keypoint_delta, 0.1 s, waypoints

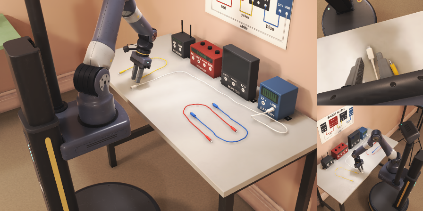R -154 953 1628, -31 93 -22, -57 0 82, 30. Base. Camera 1797, -3 56 83, 100 5 0

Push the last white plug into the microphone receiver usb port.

R495513498500500499501500499
